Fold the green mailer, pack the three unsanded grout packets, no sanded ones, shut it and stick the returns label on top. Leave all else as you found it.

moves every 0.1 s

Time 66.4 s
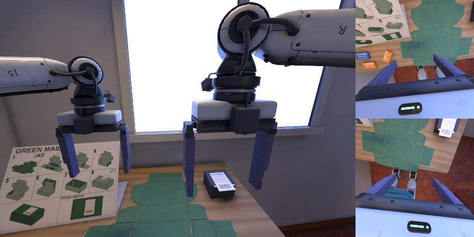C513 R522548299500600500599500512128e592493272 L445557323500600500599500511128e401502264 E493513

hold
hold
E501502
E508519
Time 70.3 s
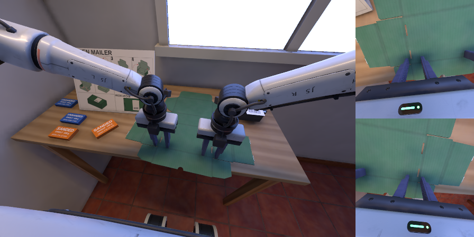C547 R531609304500600500598500478040e590503280 L482610315500600501598500478041e416509303 E508547

R505505502499498500500 L506504498499497500500
R510505505499496500500 L512504496499494500500
R513504507500495500500 L516503494500493500500
R514504508500496500500 L515503494500494500500
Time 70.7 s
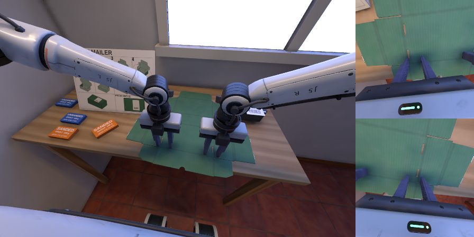C547 R533609306500600500598500483039e592504279 L486609314500600500599500485041e420508304 E508547

R514504507500496500500 L509503496500496499500
R513504507500495500500 L502501497499498499509
L491491493499500499500
R506502501500499500511 L480482487500500498526
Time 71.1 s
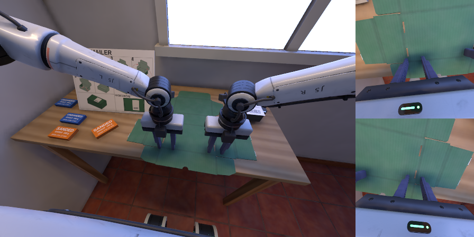C547 R537609308500600500599500488039e595505278 L486608311501600500599499488050e419508304 E508547

R509492491 L470484480500500496500
R514482481500500502529 L465495475499500496500e454496478
R519484471501500504500e536496470 L473505480499500497503
R523495465500500504503e542509468 L487510489
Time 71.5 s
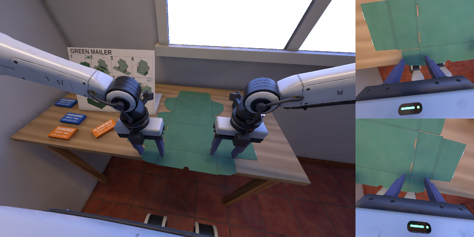C547 R543604300497600501599503488068e605503270 L474605303507600500599493488070e402506295 E508547

R518506474500500503500e529512478 L496514497
R509511488e514516493 L499515500
R502514496e506518503 L499510501
R501515499
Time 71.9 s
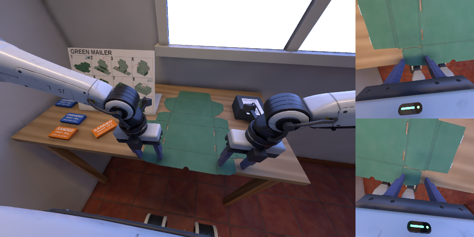C547 R548608293494600501599506488070e614509265 L473609302506600500599494488070e402507297 E508547

R500510501
hold
L500506500
hold
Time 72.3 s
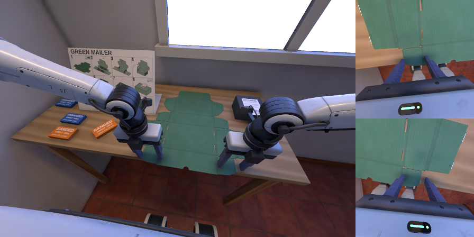C547 R548610293495600501599505488070e613510266 L473609302505600500599495488070e403507297 E508547

R500502501 L500504500
R500494501 L500496500
R500486501 L500488500
R499487500 L500488500
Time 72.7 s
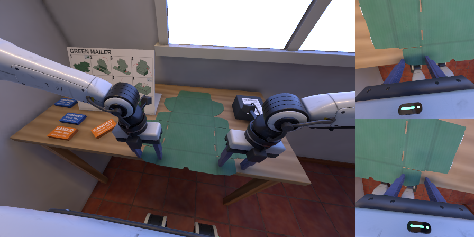C547 R548607293495600501599505488070e614509264 L473607301506600499599494488070e401506295 E508547

hold
hold
hold
R495500497500502500500 L496499503500502500500
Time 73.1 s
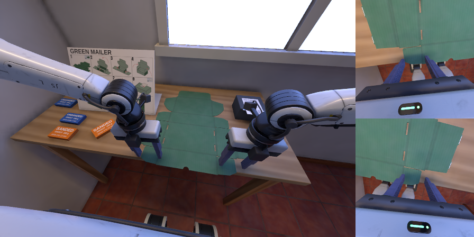C547 R548605293494600501599506488070e615509263 L473605301506600499599494488070e401506295 E508547

R491501494500504500500 L493499506500504500500
R493506495500503500500 L494503505500503500500
R498510498 L498509501
R500512500 L500512500
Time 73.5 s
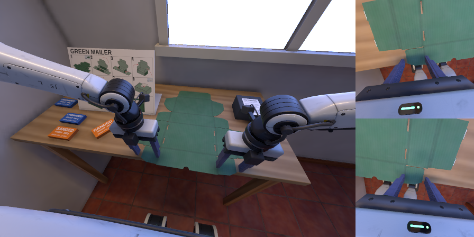C547 R545608291494600501599506485070e613509265 L471607303506600499599494484070e399508294 E508547

R500511500 L500511500e501509504
R500507500 L500507500
hold
hold
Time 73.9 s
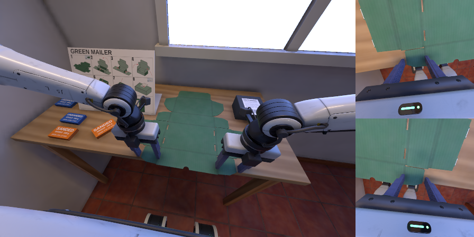C547 R545609291495600501599505485069e612510267 L471609303506600499599494484070e399510296 E508547

R496503501 L504501499
R492501502 L508500499
R492500502 L507500499
R496500501 L503499500
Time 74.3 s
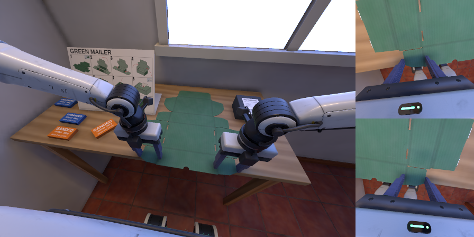C547 R544609291496600501599504484070e610510268 L472609303505600499599495484071e401509296 E508547

R497497501 L501497500
R497494500500500502500 L501494500
R497490500 L503490500
R496487501e501492496 L505487499500501499500
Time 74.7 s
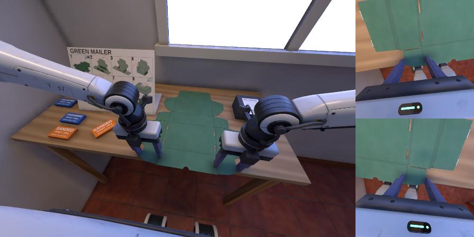C547 R543607291495600500599505484070e611509267 L472607303505600499599494485071e401509296 E508547

R493483502501500503500e502491494 L507483499500501497500
R489480502501500506500e505494491 L510480499500500494500
R483479503501500508500 L517479498499500492500
R477480504502500509500 L523480496498500491500
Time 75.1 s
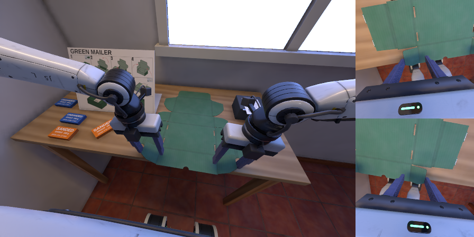C547 R540599292490599501598510484072e612506265 L476599303511599499598489484072e398507294 E508547

R470483505502500511500 L530483495498500489500
R465489506502499513483 L534489495498500488483
R467499506502499513500 L532499495498500488500
R473510505501500512460 L526509496498501489460e501510505
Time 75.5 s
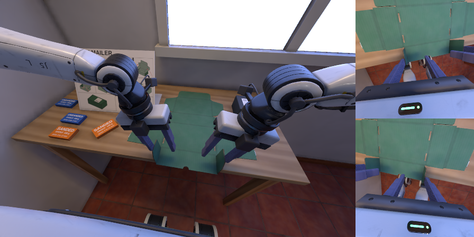C547 R528591294477597505596523484069e611506266 L488591301523597497596477485070e400506295 E508547

R481521504501500511460 L519519497497501490460e498514505
R487526502501499509463 L513527498498500490460
R490523502502500509500e507517501 L509527499499500490472
R494523500502500508500e506516500 L506524499499500492500
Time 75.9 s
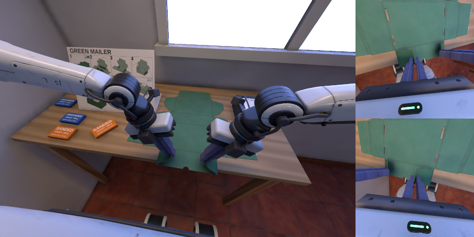C547 R522600295465593506592536485010e612512267 L494600299535593494592464485010e399512296 E508547

R497520500501500506500 L504520500499500494500
R498514501500500504500 L502514500500500496500
R499507500 L500507500
hold
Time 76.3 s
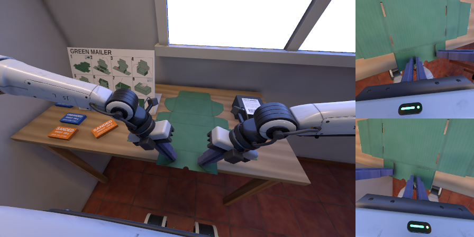C547 R521606295459591506590541485010e614517268 L495606300541591494590458485009e397518297 E508547

R500503500500500500500
hold
hold
R502500500 L498499500
R513486498499500496500 L487485502500500504500
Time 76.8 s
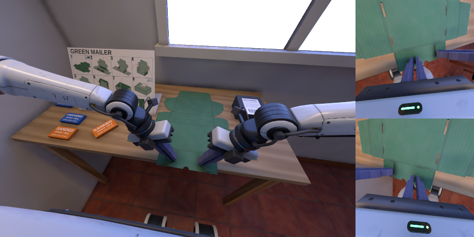C547 R521606295459591507590542485009e615517267 L495606299541591494590458485009e397517297 E508547

R527471496499500491500 L473470504501500509500
R540473493498500488500 L460472506502500512500e485479481
R547486494497500487500 L453486509502500513500
R545496506498500488500e507493486 L459497519501500512500
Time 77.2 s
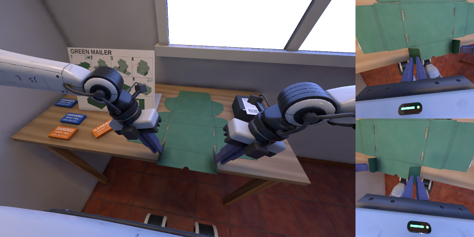C547 R537597293473596504595527484010e620511258 L479596302527596496595473484010e390511289 E508547

R539501520498500491500e502496495 L470502531501500509500
R531505534498500493500e496501507 L482504543501500507500
R524506544499500494521e489502517 L491506550501500506522
R514507550500500495500e481501526 L502508552501500505500
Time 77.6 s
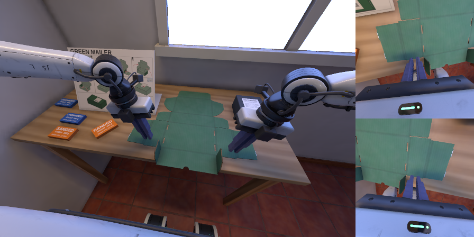C547 R551598306484599502597517484010e618511260 L470598319517599497597483484010e393511291 E508547

R507508553500500495540e475501531 L510508551501500505540
R503509553500500495540 L515508552502500505540
R502509553500500495540 L515508551502500504540
R501509549500500496536 L514510547502500504532
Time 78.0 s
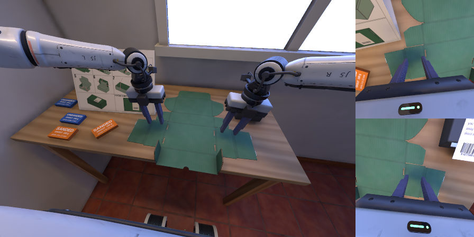C547 R553602329490600501598509484050e606514274 L475601342510600498598490484050e409514302 E508547

R500511541500500496520 L512512540502500504520
R500517525 L508516524e524509510
R500520510 L504519509
R500513502 L501513502
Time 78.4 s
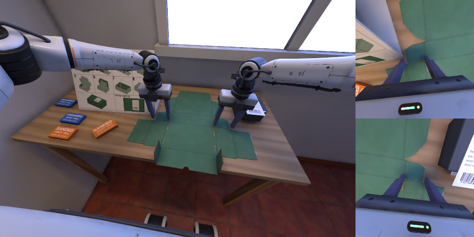C547 R553609340494600500599506484070e598520281 L478608353506600498598494484070e420519307 E508547

hold
R500502501501500500500
hold
hold
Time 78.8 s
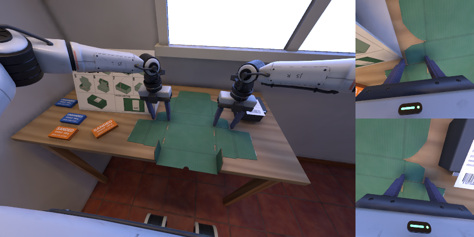C547 R553609341495600501599505484070e598520282 L478609353506600499598494484070e420519307 E508547

hold
R496502502 L505501500
R492502503 L509501500
R492501503 L507500500
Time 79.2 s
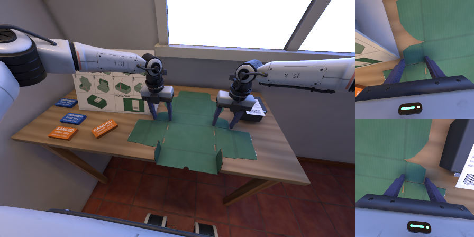C547 R552609341495600501598505483071e597520282 L481610353506600499598494484070e421520308 E508547

hold
R496498501 L501497500
R496495500 L501494500
R496490500 L503490500
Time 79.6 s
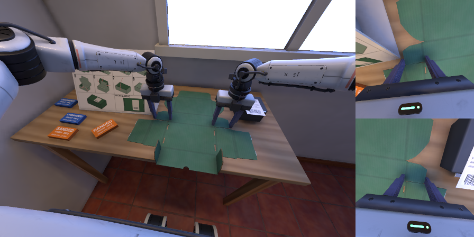C547 R552608341495600501599505484071e597519282 L480608353506600499599494484070e421519307 E508547

R495486500e499491498 L504487499
R492483501501499503500e500489497 L507483499499500497500
R488480502501499505500e503493496 L511480498499500495500
R482478502501500508500e504497497 L517479498499500492500
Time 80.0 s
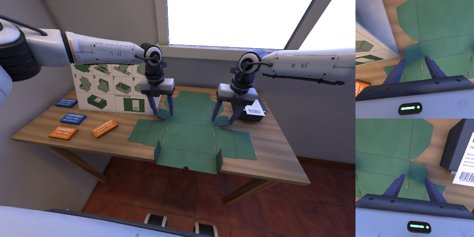C547 R549601342491600501598509484072e597516281 L483600353509600499598491484071e421516307 E508547

R476479503501500510500e502496497 L523480496498500491500
R469483504502500511500e500499500 L529484495498500489500
R465489505502499512483e498504503 L534490494498500488484
R466500505501499512500 L532500495498501489500
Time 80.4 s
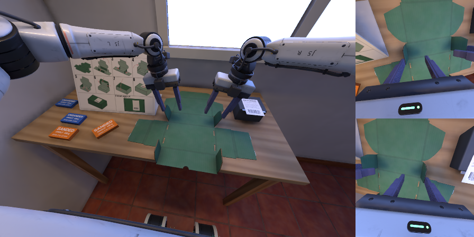C547 R538592344478598504596522485070e597515282 L494592352523597498596477485070e421515307 E508547

R472511504501500511460 L526510496497501490460
R481522502500500509460 L518520497497500491460
R488531501500500509460 L512530498498500492460
R492534501500500509460 L508532500498500492463
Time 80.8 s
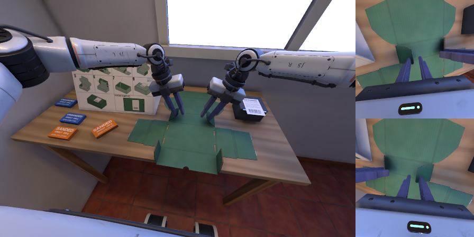C547 R531599344467594505593534485019e597520282 L501599349534594495593466485018e421520307 E508547

R493523500502500508500 L506523499499500492500
R496519500502500506500 L504519499499500494500
R498515500501500504500 L502515499500500496500
R499508501500500502500 L501508500500500498500
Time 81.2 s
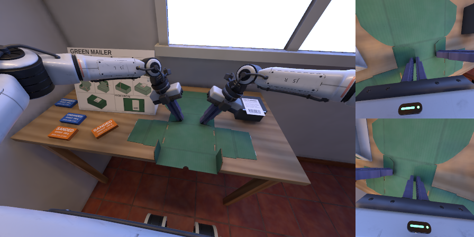C547 R529606345459591507590541486010e600527282 L503606349541591494590458485009e418528308 E508547

R500504500
hold
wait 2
R502501500 L498500500
R512487498499500496500 L488486502500500504500e497485497
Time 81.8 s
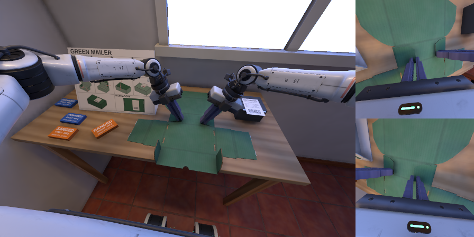C547 R530606345460591506590541485010e600528281 L502606349541591493590459485009e418528308 E508547

R525473496498500492500 L475472504501500508500
R535472494498500489500e505474491 L465472506502500511500
R542484492498500488512e506479491 L457485506502500513513
R545495489498500488500e511486488 L453495504502500512500
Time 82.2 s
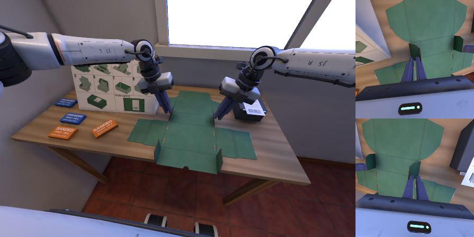C547 R546596342475597504595526484010e603518278 L486596352525597496595474484009e414519305 E508547

R545501484498500490536e515491486 L453500499501500510537
R540505475498500492500 L455504489501500508500
R534507468499499493540 L458508480501500507528
R529510462499499494525 L461511473501500505500
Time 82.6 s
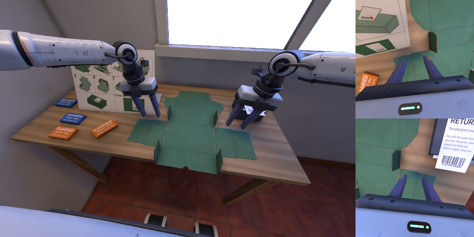C547 R562599330486599503598514485060e612515269 L467599346514599499598486484060e403516300 E508547

R525512461499500495516 L464512471500500505509e470498481
R521514465499500496500 L468514473500500504500e476499483
R517516471499500497500 L475515478500500503500
R510518483 L485519487499500502500
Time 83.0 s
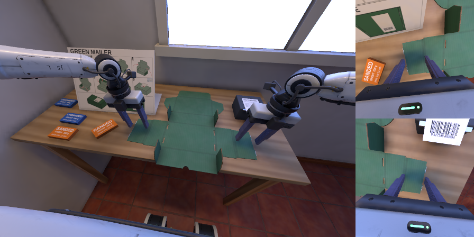C547 R571605316491600502598509484070e621516259 L454605335510600499598490484069e391516292 E508547

R503519494 L495519495
R501513499 L499513499
R500505500499500500500
hold
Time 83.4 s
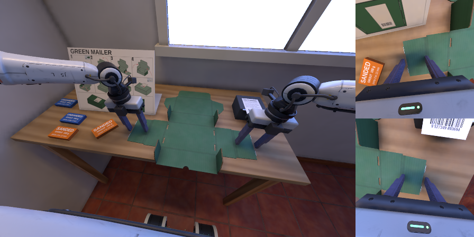C547 R571609316492600501598508484069e622518259 L453609335509600499598491484069e391518292 E508547

L501501501
R499502500
R495502501 L505501501
R491502502e495496506 L508501500
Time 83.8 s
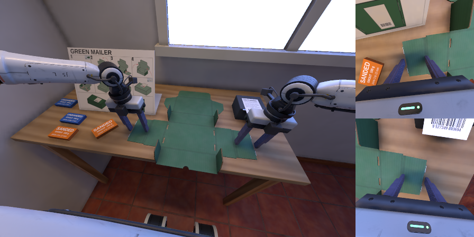C547 R571609316493600501598507484071e621518259 L454609335508600498598491484070e391518293 E508547

R491502502 L507501500
R494501502 L503500500
R497498501 L502497501
R497495501 L502494500
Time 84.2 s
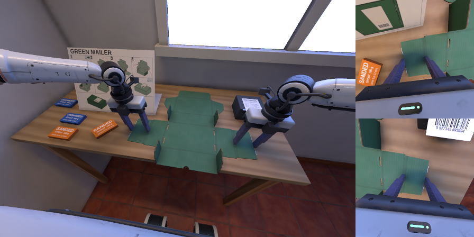C547 R570609316493600501598507484070e620517260 L455609335508600498598492484070e393518293 E508547

R496490501 L503490500
R495486501 L504487499
R492483502 L507484499
R490481502 L510482498
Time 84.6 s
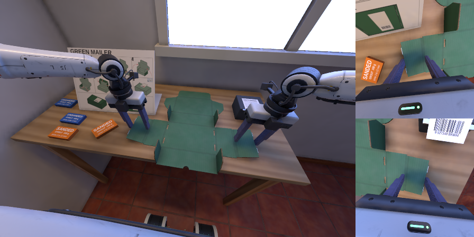C547 R568603316493600501598507484071e620515260 L456603334508600498598492484071e393516293 E508547

R485480503501500502500 L514480498500500498500
R481481503501500504500 L518481497500500496500
R476482504501500506500 L523482496499501494500
R471485505501500507500 L528485495499501493500e506494502
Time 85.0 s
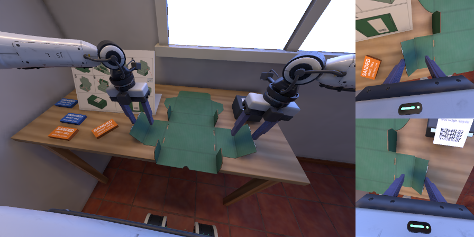C547 R562594318490599502598510484071e618512261 L463594334511599498598489484071e394513293 E508547

R468491505501499507500 L531491495499500493500e509495504
R472496505501499507500 L527496496499500494500
R498499501e506501493 L500498500
R527502496 L471501505
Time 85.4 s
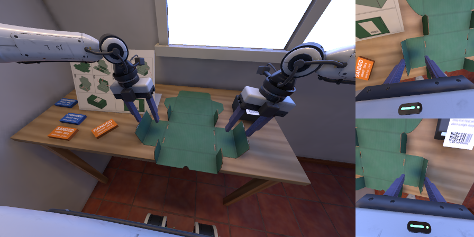C547 R558591318485599503598516484070e616511262 L467591333516599498597484484069e396511294 E508547

R539514494 L461513507
R535527493 L465527505
R517530497 L483531503
R498522501500500500490 L502523500500500500491
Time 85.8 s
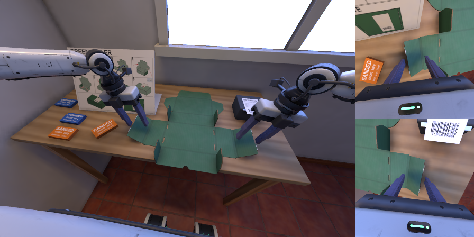C547 R569601316483598503597517485070e624517255 L456601334518598497597482484069e388517289 E508547

R485506503 L515506497e511496508
R480492504e489489512 L520492496
R485491502e492490508 L515491498
L506497499
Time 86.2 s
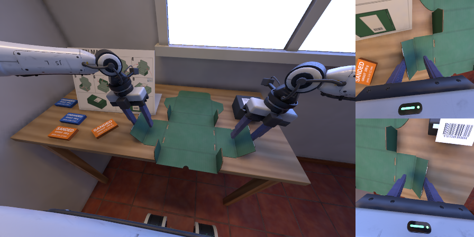C547 R562600317483599503597517484060e620515259 L462600334517599498597483484061e392515292 E508547

R499500500
R500500500500500500460 L500500500500500500460
R500500500500500500460 L500500500500500500460
R499500501500500500461 L501500500500500500460
